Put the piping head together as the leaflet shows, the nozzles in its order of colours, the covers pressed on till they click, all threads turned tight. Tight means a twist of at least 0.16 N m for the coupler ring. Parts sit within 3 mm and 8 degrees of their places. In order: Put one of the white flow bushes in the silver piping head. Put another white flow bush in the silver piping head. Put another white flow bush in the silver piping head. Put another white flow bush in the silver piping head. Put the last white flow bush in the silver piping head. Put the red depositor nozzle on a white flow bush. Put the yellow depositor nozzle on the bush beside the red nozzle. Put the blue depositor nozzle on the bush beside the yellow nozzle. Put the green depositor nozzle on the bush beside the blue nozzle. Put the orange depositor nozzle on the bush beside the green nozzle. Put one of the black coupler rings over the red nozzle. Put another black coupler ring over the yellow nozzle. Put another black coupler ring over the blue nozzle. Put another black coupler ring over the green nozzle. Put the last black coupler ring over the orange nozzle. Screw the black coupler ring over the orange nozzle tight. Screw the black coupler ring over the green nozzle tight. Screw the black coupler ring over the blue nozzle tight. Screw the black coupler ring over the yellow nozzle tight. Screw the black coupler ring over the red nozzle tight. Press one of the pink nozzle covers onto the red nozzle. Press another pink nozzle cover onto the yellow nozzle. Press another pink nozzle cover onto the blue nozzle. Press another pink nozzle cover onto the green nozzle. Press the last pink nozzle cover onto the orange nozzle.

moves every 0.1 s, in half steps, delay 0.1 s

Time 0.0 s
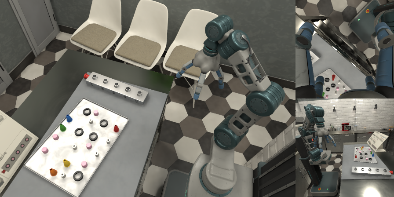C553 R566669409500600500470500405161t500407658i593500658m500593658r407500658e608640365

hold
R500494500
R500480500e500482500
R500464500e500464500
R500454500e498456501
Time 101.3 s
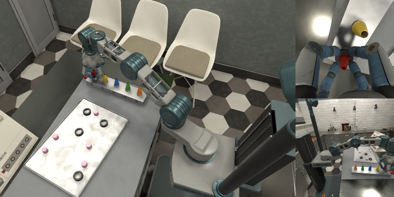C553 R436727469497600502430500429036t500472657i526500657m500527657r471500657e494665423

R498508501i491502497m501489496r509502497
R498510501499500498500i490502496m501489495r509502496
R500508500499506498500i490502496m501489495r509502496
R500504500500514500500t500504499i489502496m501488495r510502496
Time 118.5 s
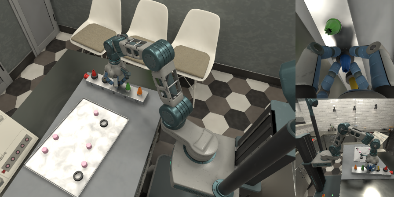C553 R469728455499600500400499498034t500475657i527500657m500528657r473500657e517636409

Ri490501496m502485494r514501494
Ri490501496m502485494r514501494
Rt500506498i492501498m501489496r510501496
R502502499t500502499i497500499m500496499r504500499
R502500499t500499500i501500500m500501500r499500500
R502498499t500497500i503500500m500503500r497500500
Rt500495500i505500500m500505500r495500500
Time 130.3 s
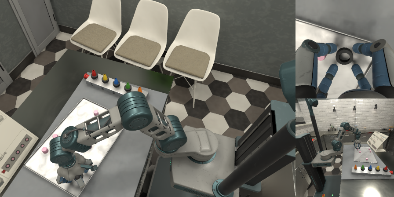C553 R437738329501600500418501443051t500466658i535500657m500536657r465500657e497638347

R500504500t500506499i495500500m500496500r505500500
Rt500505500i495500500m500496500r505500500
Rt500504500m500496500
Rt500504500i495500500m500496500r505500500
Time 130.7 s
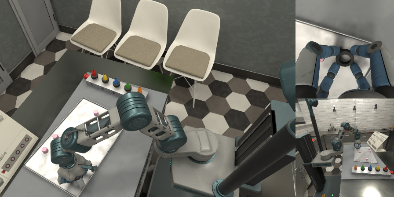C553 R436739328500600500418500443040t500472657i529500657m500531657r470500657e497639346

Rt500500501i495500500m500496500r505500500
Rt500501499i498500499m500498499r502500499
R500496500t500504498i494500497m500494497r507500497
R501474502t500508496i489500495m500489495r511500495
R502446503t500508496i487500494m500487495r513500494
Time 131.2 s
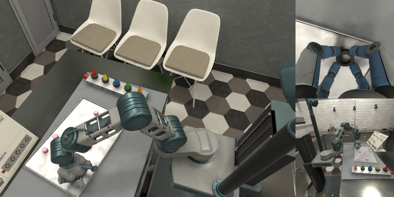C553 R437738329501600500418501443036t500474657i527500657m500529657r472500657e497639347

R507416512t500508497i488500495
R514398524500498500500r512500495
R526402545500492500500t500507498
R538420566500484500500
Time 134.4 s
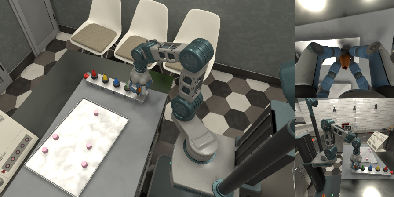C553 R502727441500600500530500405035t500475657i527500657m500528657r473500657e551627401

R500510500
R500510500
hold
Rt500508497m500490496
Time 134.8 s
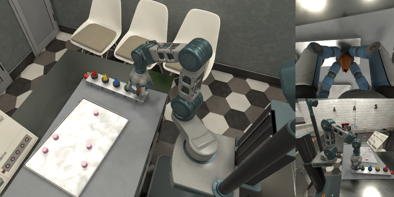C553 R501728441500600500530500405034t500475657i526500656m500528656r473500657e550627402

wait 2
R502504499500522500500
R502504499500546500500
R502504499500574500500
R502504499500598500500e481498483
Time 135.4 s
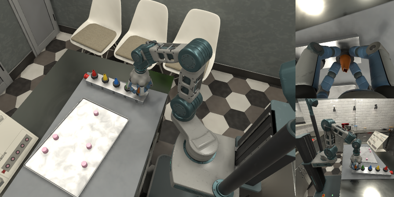C553 R501728441500600500520500402034t500475657i526500656m500528656r473500657e549627401

R502504499500610500500
R502504499499612498500i490499496r512499495
R502502499500612500500
R502502499500612500500
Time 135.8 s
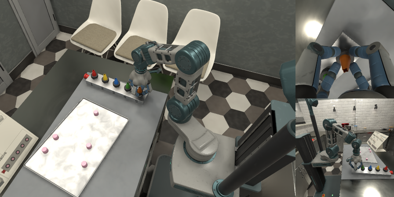C553 R502728441500600500441500419034t500475657i526500656m500528656r473500657e546627397

R502502499500610500500
R502504499500610500500i490499496r512499495
R502502499500612500500i490499496r512499495
R500502500499612498500i490499496r512499495
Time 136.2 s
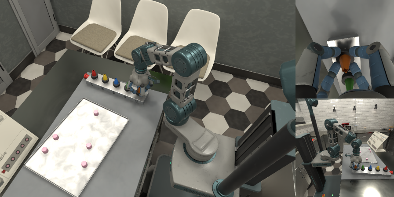C553 R502728441500600500402500478034t500475657i526500656m500528656r473500657e543627394

R500502500499610498500i490499496r512499495
R500502500500610500500i489499496r512499495
R500502500500612500500i489499496r512499495
R500502500500612500500i489498496r512498495
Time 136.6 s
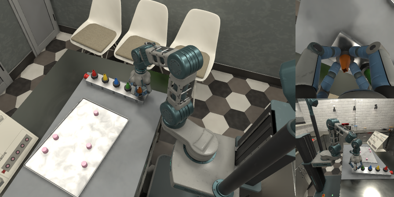C553 R502728441500600500424500565034t500475657i526500657m500528656r473500657e539627391

R500502500500610500500i489498496r512498495
R500502500500610500500i489498496r512498495
R500502500499610498500i489498496r512498496
R500502500499610498500i489498496r512498496
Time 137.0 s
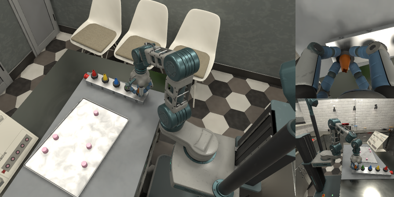C553 R501728441499600500497500600034t500475657i526500657m500528656r473500657e535627388

R500502500502610499500i489498496r512498496
R500502500502612499500i489498496m499490497r512498495
R501502502500612500500i489498496r512498495
R501502502500610500500i489498496r512498495
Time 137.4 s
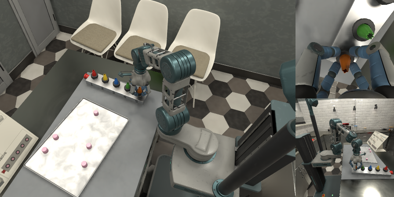C553 R501728441500600500572500569034t500475657i527500657m500528656r473500657e532627386

R501502502500604500500i489498496r512498495
R501502502500590500500i489498496r512498495
R502502499500554500500i489498496r512498495
R502502499500520500500i489498496r512498495
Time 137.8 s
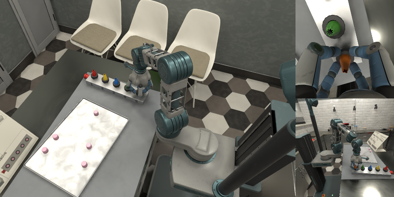C553 R501728441500600500600500501034t500475657i526500657m500528657r473500657e530627385

Rt500508496i489498495r512498494
Ri489498495r512498494
R502500499500496500500t500506497i492498497m500493497r509498496
R502490499500478500500t500502499i497499499m500498499r503499499
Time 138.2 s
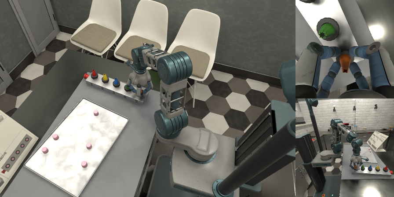C553 R501729441500600500600500492034t500475657i526500657m500528657r473500657e530628385

R504482500500456500500t500499500i501500500m500501500r499500500
R503484501500428500500t500497500i503500500m500503500r496500500
R500494500500402500500t500491501i509500501m500509501r491500501
R500500500499392498500t500490501i509500501r491500501
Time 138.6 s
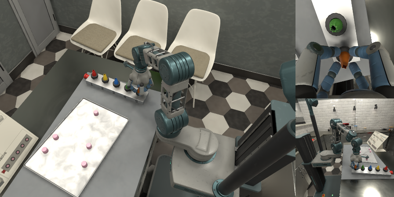C553 R502726441500600501597500524036t500474656i527500657m500528656r473500657e531627384

R500500500499390498500
R500500500500390500500
R500500500498390501500
R500500500498392501500i501500500
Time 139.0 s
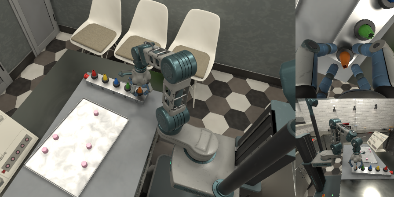C553 R502726441500600501548499588053t500464657i535500658m500536657r464500658e533627385

R500500500500392500500
R500500500500390500500
R500500500500390500500
R501500502500390500500
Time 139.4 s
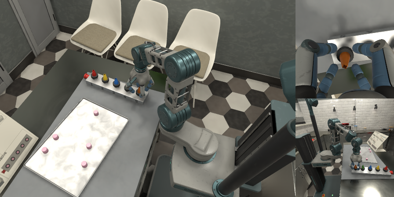C553 R502726441500600500468500595053t500464657i536500658m500536657r464500658e537627388

R500500500500392500500
R500500500500392500500
R500500500500390500500
R500500500500390500500
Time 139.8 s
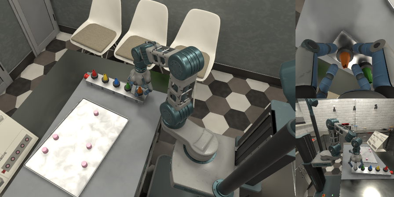C553 R502726441500600500409500541053t500464657i536500658m500536657r464500658e540626390

R500500500500392500500
R500500500500392500500
R500500500500390500500
R500500500500390500500
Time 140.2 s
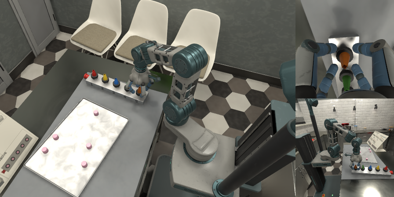C553 R502726441500600500405500470053t500464657i536500658m500536657r464500658e544626393

R500500500500392500500
R500506500500392500500
R500512500500392500500
R500510500500398500500
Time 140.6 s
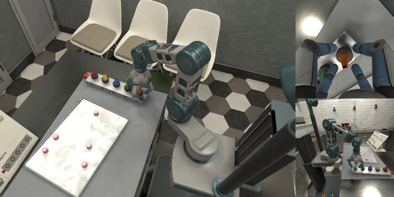C553 R501726441500600500467500405053t500464657i536500658m500536657r464500658e547627397

R500504500500410500500t500505500i495500500m500495500r505500500
R502502499500446500500
R500504500t500505500i495500500m500495500r505500500
R500502500501504502500t500505500i495500500m500495500r505500500
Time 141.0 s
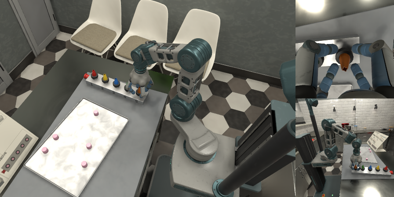C553 R502728441501600500529500404047t500467657i533500658m500533657r467500658e549627400

R500500500501514502500t500505500i495500500m500495500r505500500
R500500500500528500500t500505500i495500500m500495500r505500500
R500500500500546500500t500500499i495500500m500495500r501500500
R500500500500574500500t500503499i497500499m500498499r504500499
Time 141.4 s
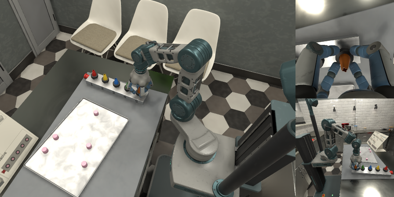C553 R501728441500600500519500402038t500472658i528500658m500528658r471500658e549627400

R500500500500596500500t500506498i493500497m500493497r508500497
R500502500500606500500r509500496
R500500500500608500500
R500500500500610500500
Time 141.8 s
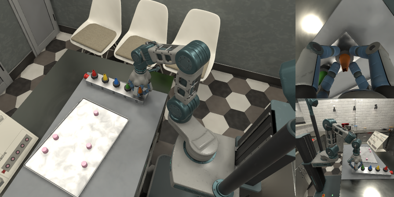C553 R501728441500600500455500411036t500473657i527500658m500527657r472500658e546627397

R500502500500610500500
R500500500500608500500i493500497
R500500500498608501500
R500500500498608501500
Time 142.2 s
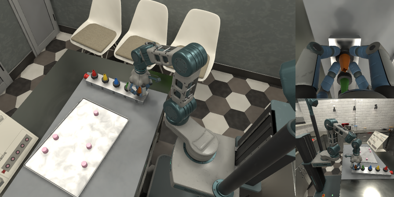C553 R501728441500600501407500463036t500473657i527500657m500527657r472500657e543627394

R500500500499608498500
R500500500499608498500
R502500499500608500500
R502500499500608500500
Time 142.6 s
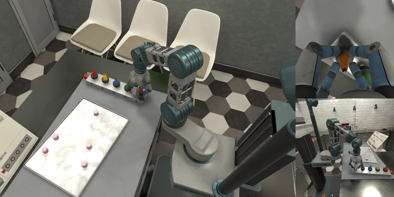C553 R501728441500600500414500551036t500473657i527500657m500527657r472500657e539627391

R500500500500610500500
R500500500500610500500
R502500499500608500500
R502500499500608500500
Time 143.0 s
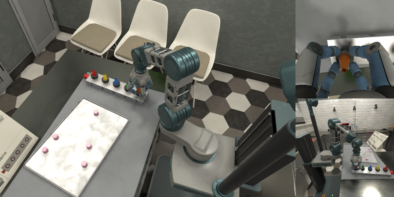C553 R501728441500600500479500598036t500473657i527500657m500528657r473500657e536627389

R502500499500608500500
R502500499500608500500m500493497r506500498
R502500499500608500500
R502500499499608498500
